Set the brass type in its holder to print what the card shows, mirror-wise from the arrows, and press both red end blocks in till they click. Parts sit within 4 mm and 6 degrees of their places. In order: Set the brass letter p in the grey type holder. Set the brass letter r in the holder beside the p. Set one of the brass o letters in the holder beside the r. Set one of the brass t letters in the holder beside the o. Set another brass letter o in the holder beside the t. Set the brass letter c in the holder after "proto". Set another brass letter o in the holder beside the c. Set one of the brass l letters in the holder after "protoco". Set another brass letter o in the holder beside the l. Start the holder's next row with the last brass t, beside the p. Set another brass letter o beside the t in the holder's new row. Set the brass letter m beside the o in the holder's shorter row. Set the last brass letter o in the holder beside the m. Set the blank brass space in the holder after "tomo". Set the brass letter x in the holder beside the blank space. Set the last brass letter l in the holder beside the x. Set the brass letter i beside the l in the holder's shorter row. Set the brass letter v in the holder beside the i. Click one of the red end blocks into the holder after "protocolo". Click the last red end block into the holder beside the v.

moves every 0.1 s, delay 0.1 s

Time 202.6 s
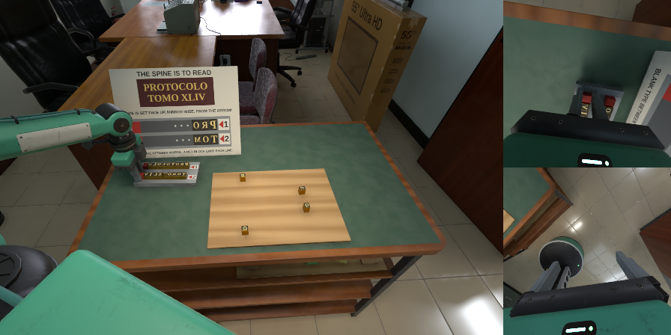C545 R630572264499600500590501457110e652541177 L411646383500600500499500600017e359564310 E525545

hold
L500499499
hold
hold
L500499499500500500500
L500499499500500500510
L500499499500500500509
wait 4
L500486499
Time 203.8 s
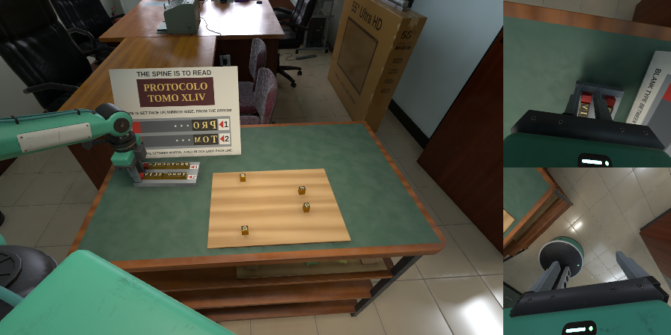C545 R631573264499600500590501457110e652541177 L411646383501600500499500600026e359564310 E525545

L500473499
L500470499
L500473499500500500540
L502476499500500500540
L503474499500500500540
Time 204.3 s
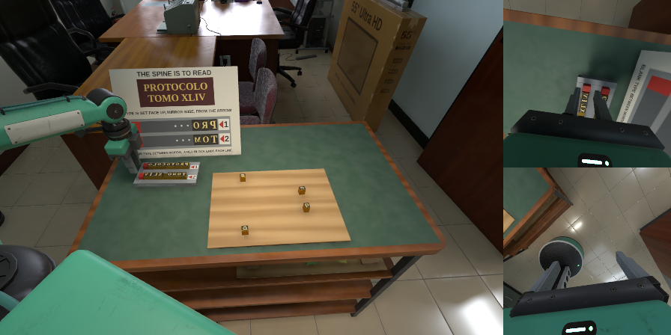C545 R630573264499600500590501457110e652541177 L411634383500600500499500600032e358562308 E525545

L503462499500500501537
L502451498
L501459498
L501474498
L501489499
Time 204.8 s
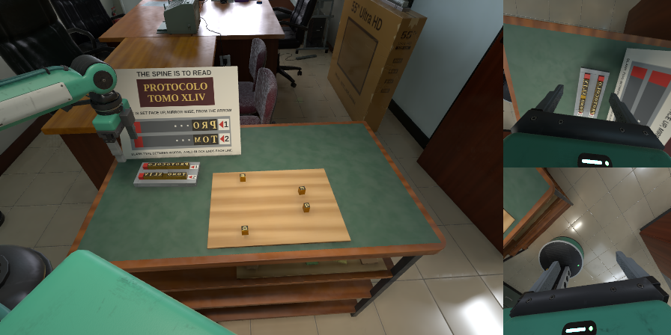C545 R630573264499600500590501457110e652541177 L412614383500600501499499600090e357560307 E525545

L500497500
hold
hold
hold
hold
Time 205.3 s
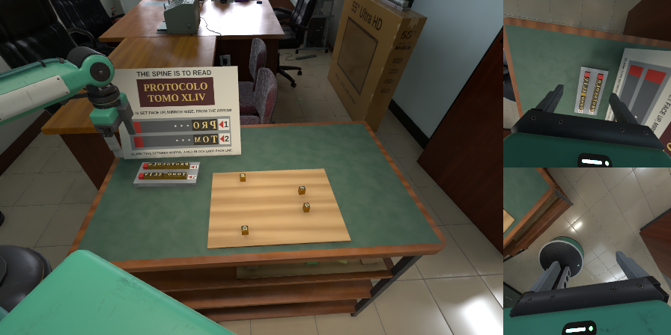C545 R631573264499600500590501457110e652541177 L412611383500600500499500600090e357560307 E525545

hold
hold
hold
hold
hold
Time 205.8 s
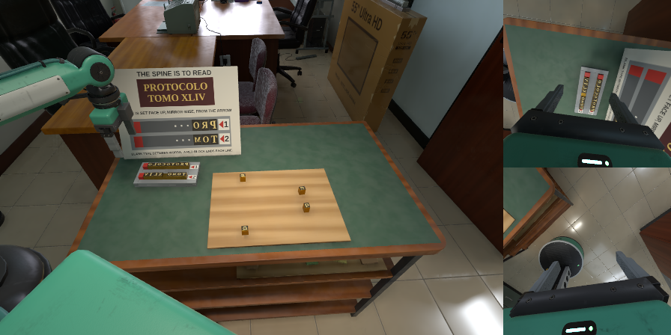C545 R631573264499600500590501457110e652541177 L412611383500600500499500600090e357560307 E525545

done
